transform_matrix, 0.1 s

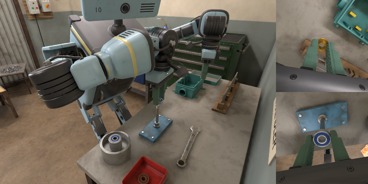R 445 -65 1003, 0 1 -100, 22 -98 -1, 31. L 458 222 1017, -1 0 -100, -51 86 0, 16. Base. Camera 769 -451 1323, -65 57 -50, 67 74 -1
right matrix: 0.976 0.218 -0.005 0.445 0.218 -0.976 0.007 -0.065 -0.003 -0.007 -1.000 1.003; gripper: 0.031
left matrix: -0.863 -0.505 -0.007 0.458 -0.505 0.863 0.000 0.222 0.006 0.004 -1.000 1.017; gripper: 0.016
base: 0.000 0.000 0.000

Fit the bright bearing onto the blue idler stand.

right matrix: 0.976 0.217 -0.004 0.445 0.217 -0.976 0.006 -0.065 -0.002 -0.007 -1.000 1.002; gripper: 0.001
left gripper: 0.008
